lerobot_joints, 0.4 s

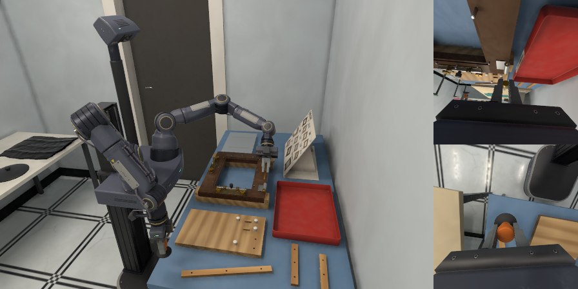R joints 65 21 26 119 -45 36 -21, 295 -435 125, 0 0 -100, -26 96 0, 32. L joints 29 71 50 62 -25 61 -84, 616 103 148, 1 -71 -70, 100 1 0, 12. Torso joints 593. Base. Camera 705 -1111 907, -24 86 -45, 97 24 -5
{"right_j1.pos": 65.3, "right_j2.pos": 21.2, "right_j3.pos": 26.3, "right_j4.pos": 119.5, "right_j5.pos": -44.6, "right_j6.pos": 35.5, "right_j7.pos": -21.2, "right_grip.pos": 29, "left_j1.pos": 29.4, "left_j2.pos": 71.4, "left_j3.pos": 49.8, "left_j4.pos": 62.1, "left_j5.pos": -24.6, "left_j6.pos": 61.4, "left_j7.pos": -84.0, "left_grip.pos": 11, "t1.pos": 592.9, "forward.pos": 0.0, "left.pos": 0.0, "turn_left.pos": 0.0}

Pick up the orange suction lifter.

{"right_j1.pos": 67.0, "right_j2.pos": 16.5, "right_j3.pos": 29.2, "right_j4.pos": 119.0, "right_j5.pos": -38.3, "right_j6.pos": 39.4, "right_j7.pos": -26.4, "right_grip.pos": 18, "left_j1.pos": 29.4, "left_j2.pos": 71.4, "left_j3.pos": 49.8, "left_j4.pos": 62.1, "left_j5.pos": -24.6, "left_j6.pos": 61.4, "left_j7.pos": -83.9, "left_grip.pos": 0, "t1.pos": 592.9, "forward.pos": 0.1, "left.pos": 0.1, "turn_left.pos": 0.0}
